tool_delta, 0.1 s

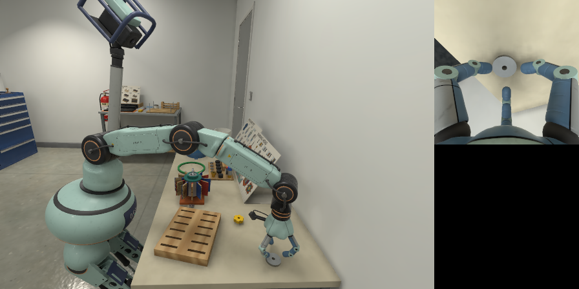R 226 574 562, 1 100 1, 83 -1 56, 53, tips 0 -35 136, 30 17 136, -30 17 136. Base. Camera 612, 2 33 95, 100 -5 0

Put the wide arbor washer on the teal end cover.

R499499506500500500501t500500500i500500500m500501500 B500500500
